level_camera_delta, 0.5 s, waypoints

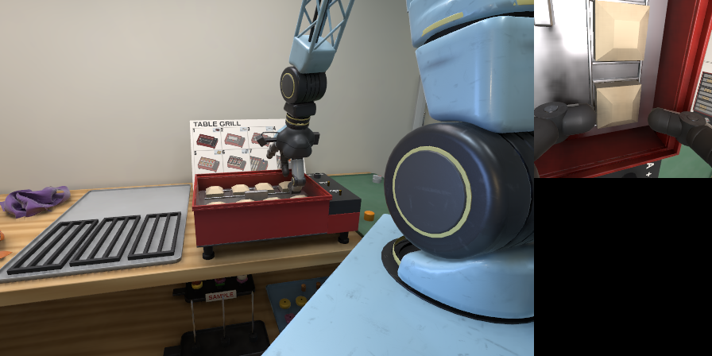R 63 248 771, -7 95 32, -20 -32 92, 46, tips 0 -36 158, 30 124 157, 0 33 160, -30 121 161. Base. Camera 372, 0 30 95, 100 0 0

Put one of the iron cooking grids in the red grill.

R422456480497481499493t500501500i500500500m500494499r500504497
